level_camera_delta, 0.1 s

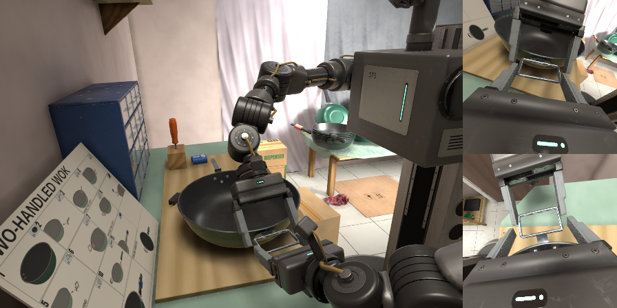R 68 373 489, 24 74 -63, -93 0 -36, 104. L 80 379 458, -34 29 89, 93 0 36, 85. Base. Camera 475, -2 36 93, 100 5 0

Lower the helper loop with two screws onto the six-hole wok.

R500500500 L500500500500500500490 B500500500
